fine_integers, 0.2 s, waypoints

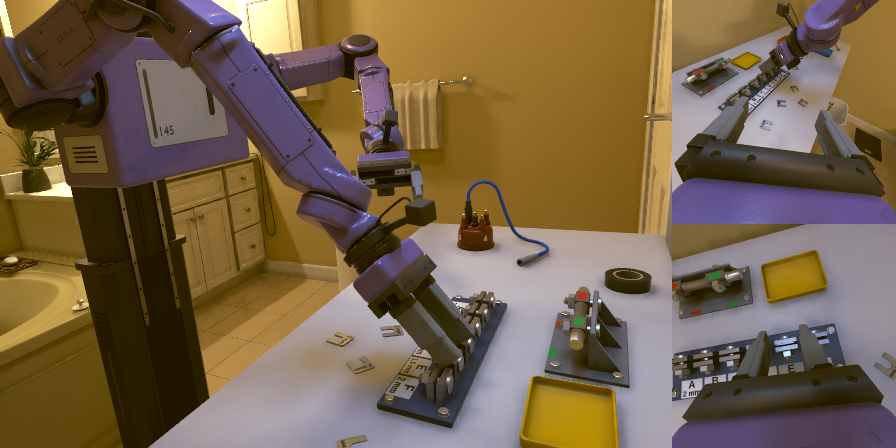R 682 -194 50, 67 -1 -74, -2 -100 0, 42. L 507 41 155, 39 -84 -37, -91 -42 0, 94. Camera 827 -672 328, -49 83 -26, 87 49 -9
68226,-19400,4961,29291,-351,11208,4198,50718,4150,15461,18504,-11893,12538,9400

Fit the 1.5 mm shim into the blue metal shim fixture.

68143,-19379,5245,29301,-350,11188,4798,50698,4150,15477,18501,-11901,12549,9400
